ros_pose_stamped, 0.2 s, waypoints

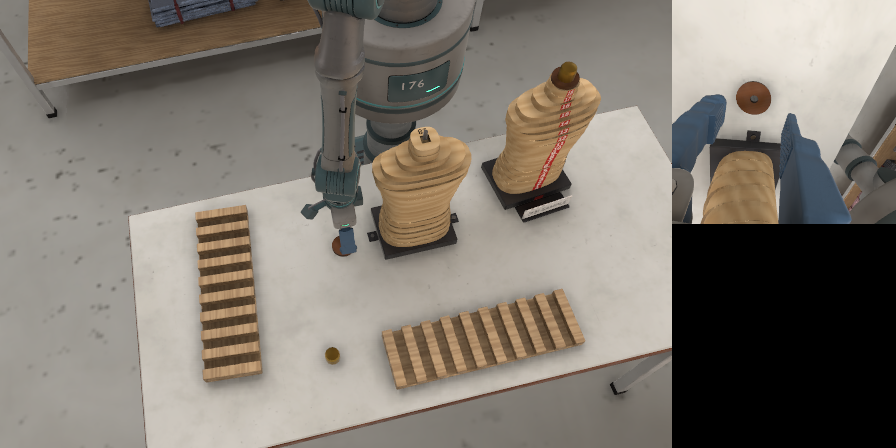R 378 -253 65, -18 5 -98, -98 12 18, 68. Base. Camera 1042 -409 1283, -47 10 -88, 29 96 -5
pose: {position: {x: 0.3781, y: -0.2530, z: 0.0647}, orientation: {x: 0.657, y: -0.748, z: -0.079, w: 0.048}}
gripper: {position: 0.0680}
base: {forward: 0.0000, left: 0.0000, turn_left: 0.000}

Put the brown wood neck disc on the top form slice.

pose: {position: {x: 0.3845, y: -0.2502, z: 0.0576}, orientation: {x: 0.686, y: -0.725, z: -0.048, w: 0.042}}
base: {forward: 0.0000, left: -0.0004, turn_left: 0.000}
